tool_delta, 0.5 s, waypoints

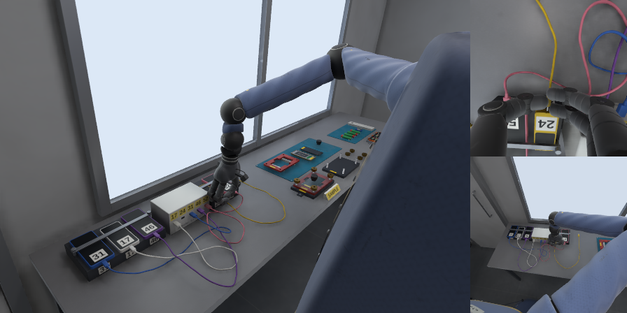R -18 656 962, -9 99 8, -66 0 -75, 0, tips 0 -12 158, 15 6 159, -15 12 161. Base. Camera 707, 2 44 90, 100 -4 0

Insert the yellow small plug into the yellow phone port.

R494500501500501500500t500506497i500498499m500491495 B500500500
